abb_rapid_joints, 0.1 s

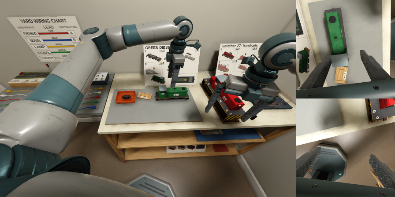R joints 99 44 -84 124 -78 97 -99, 486 -193 193, 0 0 -100, 0 -100 0, 128. L joints 97 21 -86 88 96 -97 -1, 644 65 188, 1 0 -100, -93 -38 -1, 76. Torso joints 638. Camera 131 26 563, 65 23 -73, 33 -94 0
T_ROB_R: MoveAbsJ [98.9,44.4,-83.8,123.8,-77.9,96.7,-99.5], vmax, fine, tool0;
T_ROB_R: g_MoveTo 128.0;
T_ROB_L: MoveAbsJ [96.9,20.9,-85.7,87.7,95.5,-96.6,-0.6], vmax, fine, tool0;
T_ROB_L: g_MoveTo 76.4;
Set_torso [638.0];

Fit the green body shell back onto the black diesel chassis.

T_ROB_R: MoveAbsJ [98.8,44.4,-83.8,123.8,-77.9,96.7,-99.5], vmax, fine, tool0;
T_ROB_L: MoveAbsJ [98.4,22.6,-84.4,91.6,97.8,-98.4,2.0], vmax, fine, tool0;
